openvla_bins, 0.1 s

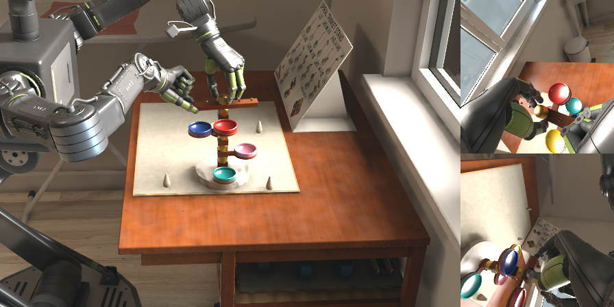R -91 -117 1723, 72 54 44, -14 -51 85, 9, tips 17 30 124, 17 63 125, 7 45 62, -11 43 56, -22 42 51. L -18 -142 1721, -2 86 51, -81 -31 50, 31, tips 15 -24 125, 24 -70 126, 6 -69 125, -10 -40 65, -22 -39 59. Base. Camera 982, 2 -86 -50

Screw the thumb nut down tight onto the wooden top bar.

128 128 128 128 128 128 0 128 128 128 128 128 128 128 128 128 128 128 128 128 128 128 128 129 128 129 94 108 83 128 128 128 128 128 128 128 128 128 128 128 128 128 128 128 128 128 128
